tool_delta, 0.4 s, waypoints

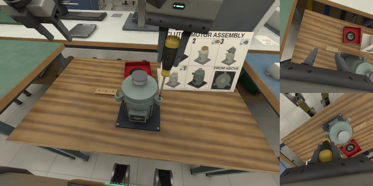R 69 154 232, 0 100 0, -91 0 41, 29. L -272 171 384, 3 91 40, 100 0 -8, 56. Base. Head 6 51. Camera 489, 0 78 63, 100 0 0

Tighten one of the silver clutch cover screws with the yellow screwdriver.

R500501500500501393472 L500500500 B500500500
